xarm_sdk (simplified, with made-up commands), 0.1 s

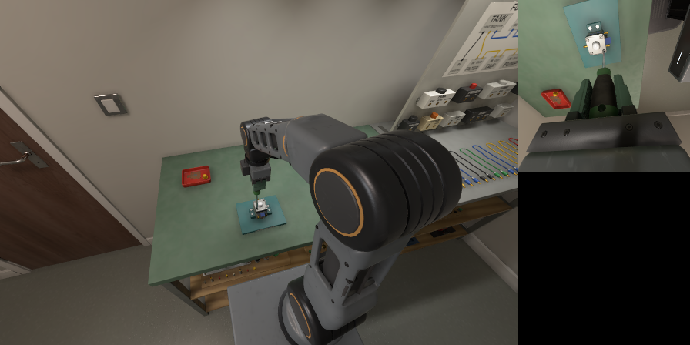R 410 44 234, 0 0 -100, -100 0 0, 31. Base. Head -15 47. Camera 17 146 715, 66 -18 -73, -26 -97 0
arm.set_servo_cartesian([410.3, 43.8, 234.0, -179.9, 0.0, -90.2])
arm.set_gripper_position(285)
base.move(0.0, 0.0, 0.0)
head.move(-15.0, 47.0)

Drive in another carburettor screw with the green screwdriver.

arm.set_servo_cartesian([409.4, 44.2, 234.0, -180.4, 0.1, -108.2])
arm.set_gripper_position(216)
